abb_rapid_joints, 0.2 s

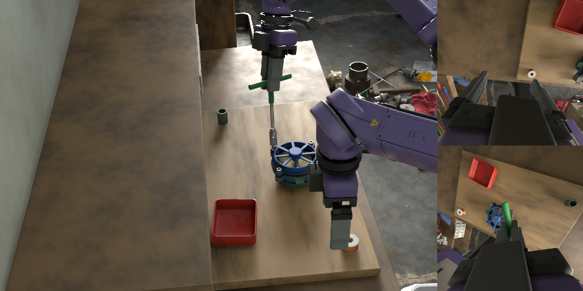R joints 132 49 70 101 -26 -93 43, 498 -146 218, 13 34 -93, 56 -80 -21, 11. L joints 170 48 30 114 -14 -103 70, 410 260 206, 0 0 -100, 0 -100 0, 94. Torso joints 607. Base. Camera 538 1027 982, 6 -78 -62, -100 -2 -7
T_ROB_R: MoveAbsJ [131.9,48.8,69.6,100.5,-26.4,-92.7,42.7], vmax, fine, tool0;
T_ROB_R: g_MoveTo 11.2;
T_ROB_L: MoveAbsJ [169.5,47.6,30.4,114.2,-13.9,-103.3,70.2], vmax, fine, tool0;
T_ROB_L: g_MoveTo 94.0;
Set_torso [606.6];
Set_base [0.0,0.0,0.0];

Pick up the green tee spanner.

T_ROB_R: MoveAbsJ [131.8,47.6,69.6,100.4,-26.6,-92.0,43.2], vmax, fine, tool0;
T_ROB_R: g_MoveTo 0.0;
T_ROB_L: MoveAbsJ [169.4,47.6,30.4,114.1,-14.0,-103.3,70.1], vmax, fine, tool0;
Set_base [-0.2,0.0,0.0];
